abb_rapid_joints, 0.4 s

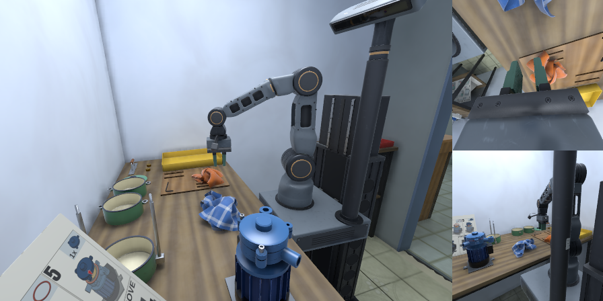R joints 17 -7 123 0 64 -99, 362 -93 148, -1 1 -100, 99 -15 -1, 24. Torso joints 377. Base. Camera 510 679 445, -21 -93 -30, -97 23 -2
MoveAbsJ [17.2,-6.6,123.5,0.3,63.5,-99.0], vmax, fine, tool0;
g_MoveTo 24.1;
Set_torso [377.1];
Set_base [0.0,0.0,0.0];

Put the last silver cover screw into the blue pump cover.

MoveAbsJ [29.4,3.1,124.7,-0.3,52.6,-114.1], vmax, fine, tool0;
Set_base [-0.1,0.0,0.0];
